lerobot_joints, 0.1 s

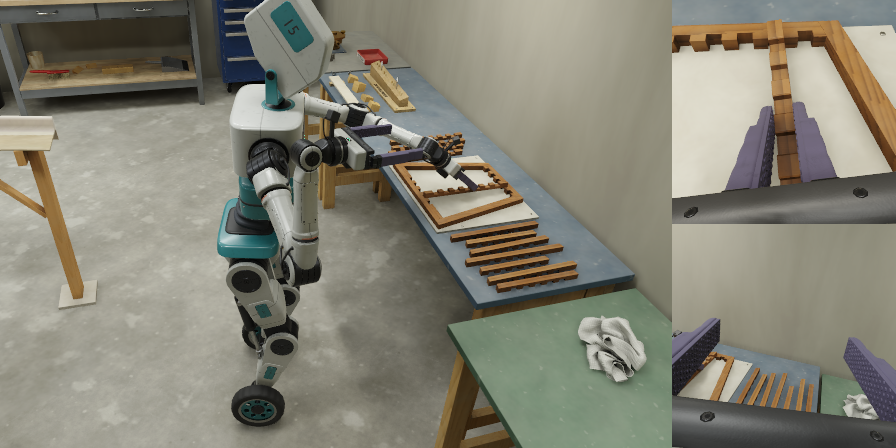R joints 34 56 46 128 -88 89 11, 392 -354 493, 90 43 -7, 43 -90 -1, 128. L joints 70 19 -77 60 -152 56 73, 769 180 41, 75 11 -65, 26 -96 14, 19. Torso joints 384. Base. Camera 172 -1591 1130, 4 81 -58, 100 -3 4
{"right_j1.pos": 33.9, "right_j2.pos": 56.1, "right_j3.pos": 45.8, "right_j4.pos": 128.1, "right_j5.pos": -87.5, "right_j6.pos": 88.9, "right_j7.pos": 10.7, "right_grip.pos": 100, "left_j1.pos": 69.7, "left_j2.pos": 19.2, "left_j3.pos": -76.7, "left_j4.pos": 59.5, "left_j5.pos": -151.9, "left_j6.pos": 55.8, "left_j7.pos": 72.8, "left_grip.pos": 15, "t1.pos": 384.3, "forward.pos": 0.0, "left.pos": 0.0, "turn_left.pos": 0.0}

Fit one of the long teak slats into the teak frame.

{"right_j1.pos": 33.9, "right_j2.pos": 56.1, "right_j3.pos": 45.8, "right_j4.pos": 128.1, "right_j5.pos": -87.5, "right_j6.pos": 88.9, "right_j7.pos": 10.7, "right_grip.pos": 100, "left_j1.pos": 69.5, "left_j2.pos": 19.9, "left_j3.pos": -76.8, "left_j4.pos": 60.2, "left_j5.pos": -152.1, "left_j6.pos": 55.7, "left_j7.pos": 73.0, "left_grip.pos": 0, "t1.pos": 384.2, "forward.pos": 0.0, "left.pos": 0.0, "turn_left.pos": 0.0}
